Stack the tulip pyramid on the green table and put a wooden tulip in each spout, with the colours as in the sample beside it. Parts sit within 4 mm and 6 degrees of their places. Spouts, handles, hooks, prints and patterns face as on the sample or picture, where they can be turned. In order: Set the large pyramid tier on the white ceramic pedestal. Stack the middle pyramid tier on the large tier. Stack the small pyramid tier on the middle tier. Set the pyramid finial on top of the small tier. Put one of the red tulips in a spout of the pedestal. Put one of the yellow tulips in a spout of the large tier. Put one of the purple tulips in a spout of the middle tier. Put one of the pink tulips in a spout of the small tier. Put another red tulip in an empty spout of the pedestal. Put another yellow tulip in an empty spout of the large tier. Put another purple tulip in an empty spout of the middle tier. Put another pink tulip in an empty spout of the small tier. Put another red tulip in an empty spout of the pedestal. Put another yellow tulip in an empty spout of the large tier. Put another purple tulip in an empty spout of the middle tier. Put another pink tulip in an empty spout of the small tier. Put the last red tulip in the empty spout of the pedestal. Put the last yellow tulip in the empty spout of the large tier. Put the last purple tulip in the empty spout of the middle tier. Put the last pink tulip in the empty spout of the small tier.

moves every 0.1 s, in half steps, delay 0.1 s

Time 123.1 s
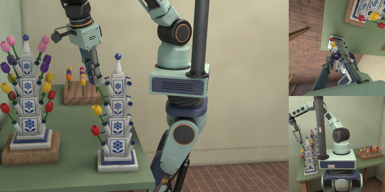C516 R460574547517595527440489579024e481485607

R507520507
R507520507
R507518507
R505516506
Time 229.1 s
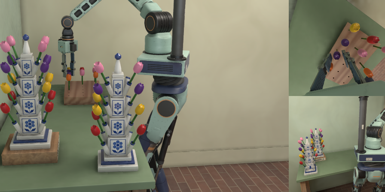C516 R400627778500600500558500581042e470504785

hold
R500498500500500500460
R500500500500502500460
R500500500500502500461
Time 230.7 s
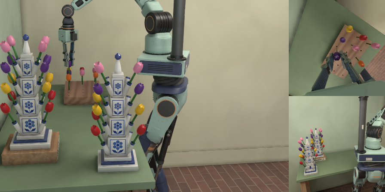C516 R402609778499600500558500581025e477494782

R545432438496498492500e533452469
R541448419496498492500e522458464
R536460408496498492500e512466465
R530470399496496492500e504472466
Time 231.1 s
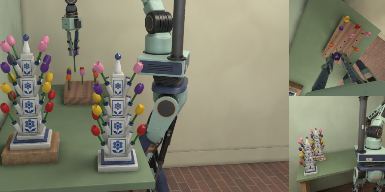C516 R411593765504600498557499582025e485483776

R527474397493496493500e497480469
R526478394493496493500e495482468
R525480393495498494500e493486468
R524482395495498494500e490488472
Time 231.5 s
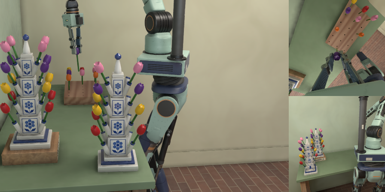C516 R416588746508600496555499583025e485477768

R523480397492498494500e488490472
R523480397492496494500e488492472
R524482395493496495500e483494471
R523482397495498494500e480496472
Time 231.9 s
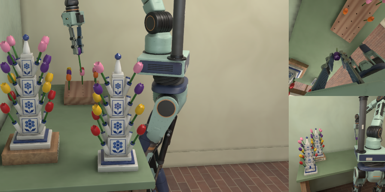C516 R422583720513599491553500585025e483474761

R523482397495498494500e477498470
R521482398493498495500e476502471
R523482397492498494500
R523482397492496494500
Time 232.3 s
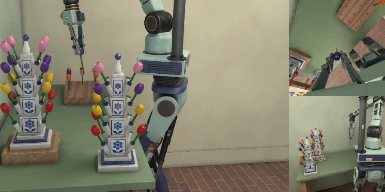C516 R427579697517598488552501586025e478474754

R522480394493496495500
R522480394493498495500e469508464
R521482395493498495500e465512466
R521482395492498494500e466514462
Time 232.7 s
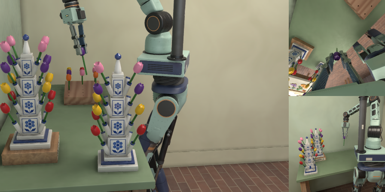C516 R432575677521597485550503587025e472475745

R521482395492498494500e469514457
R523480397492498497500e468514454
R521482398492498497500
R521482395493498495500
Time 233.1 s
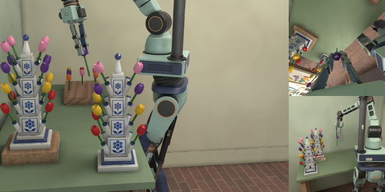C516 R437571651525595481548505588025e464478735

R522482394493498495500
R523482397492498497500e474524443
R524482395491498496500
R523484397492498494500
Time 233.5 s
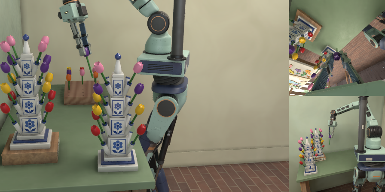C516 R441567631528593478547507588025e458483722

R523486397493498495500
R525492396492498497500
R527500397492498497500e488536429
R527514407492498497500e489540434
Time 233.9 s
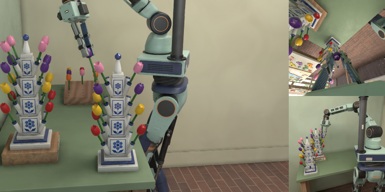C516 R447564605533591474545509589025e454489705

R527526422492498497500e494536445
R523530448e495524465
R515526474
R507516490
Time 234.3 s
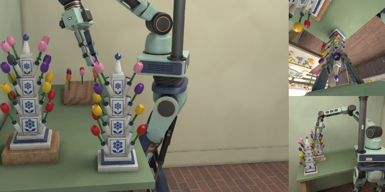C516 R453568588535589471544512589025e453497693

hold
hold
hold
hold
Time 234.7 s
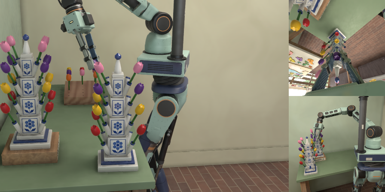C516 R454571587535589470544513589025e453498692

hold
R504508498
R506518495
R507522493
R508520496
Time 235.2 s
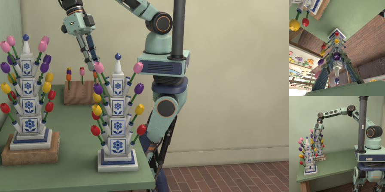C516 R455572586535589470544513589025e453498691

R508518496
R509518494
R508520491
R508520491
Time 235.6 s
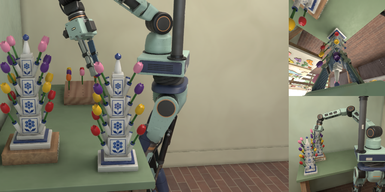C516 R457577585535589470544512589025e452499690

R507518493
R506516495
R504510498
hold
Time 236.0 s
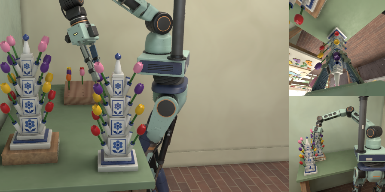C516 R458581583535589470544512589025e452501688

hold
hold
R500500500498500499517
hold
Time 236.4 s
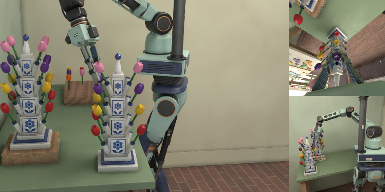C516 R459581583535589470544513589025e452501688

hold
hold
hold
hold
R494484505
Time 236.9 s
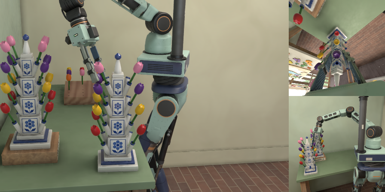C516 R459581583536588469544513589042e452501689

R485466514
R476446527
R472440544502500501500e502474540
R469454571503500502500e501468559
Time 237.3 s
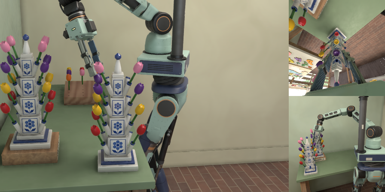C516 R456574587535588469544513589042e452498692

R470476593505502503500e504462576
R474494606505502503500
R481506606505502503500
R480514607508502503500
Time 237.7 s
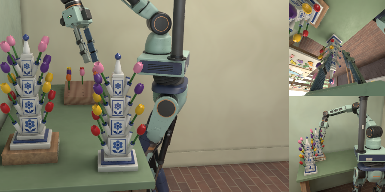C516 R449568605532590471545512588042e453490707

R481514606508502503500e517472570
R481518606507502505500e520476570
R482520607507502505500e527476567
R482518607508502503500e530478562
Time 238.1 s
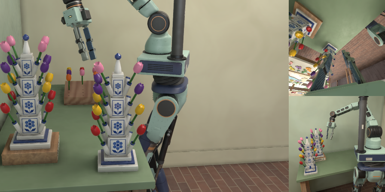C516 R445571629529592474547510588042e458483724

R482518607508502503500e531480558
R482520607507502505500e533482554
R482520607508502506500e535482551
R482520607508502506500e535486548
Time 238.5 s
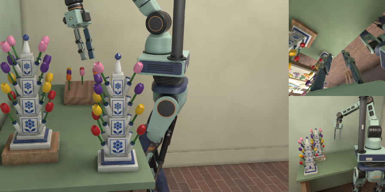C516 R441575652525594477548508587042e465478738

R481520606507502505500
R481520606507502505500
R482518604507502505500
R482520604507502505500e533494537
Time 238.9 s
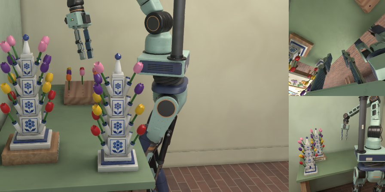C516 R437580676521596481550506587042e474475749

R482520607507502505500e530498538
R481520608507502505500e529498535
R484518605507502505500e528500529
R483518602507502505500e527502528
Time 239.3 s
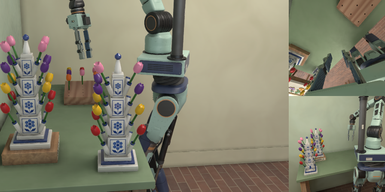C516 R433584699517597484551505586042e481474758

R482520607507504505500e524504529
R481520608507504505500e521506529
R481520606507502505500e520506528
R481520606508502506500e517508529
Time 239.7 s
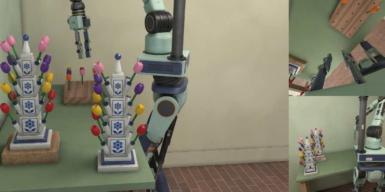C516 R429588722513598487553504585042e487475765

R482520604508502506500e516510530
R482520607505504506500e516514530
R482520604505504506500e513516531
R482520604507502505500e508518530
